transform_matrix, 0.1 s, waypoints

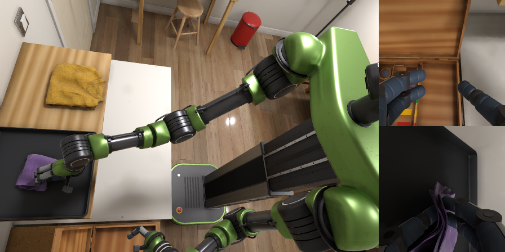R 819 69 1186, 78 24 -58, 59 7 81, 0, tips 0 -9 146, 12 6 147, -12 8 147. L 518 289 1119, 64 2 -77, -5 -100 -7, 40, tips 0 29 145, 12 -28 146, -12 -28 147. Base. Camera 535 216 2041, -24 -40 -89, -97 3 25
right matrix: -0.232 0.585 0.777 0.819 0.969 0.067 0.239 0.069 0.088 0.808 -0.582 1.186; gripper: 0.000; thumb: 0.000 -0.009 0.146; index: 0.012 0.006 0.147; middle: -0.012 0.008 0.147
left matrix: 0.767 -0.052 0.639 0.518 -0.085 -0.996 0.022 0.289 0.636 -0.071 -0.769 1.119; gripper: 0.040; thumb: 0.000 0.029 0.145; index: 0.012 -0.028 0.146; middle: -0.012 -0.028 0.147
base: 0.000 0.000 0.000

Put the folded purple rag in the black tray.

right matrix: -0.189 0.629 0.754 0.816 0.973 0.019 0.228 0.073 0.129 0.777 -0.616 1.175; thumb: 0.000 0.022 0.126; index: 0.012 -0.018 0.133; middle: -0.012 -0.018 0.133
left matrix: 0.767 -0.052 0.639 0.518 -0.085 -0.996 0.022 0.288 0.636 -0.071 -0.769 1.120; middle: -0.012 -0.028 0.146
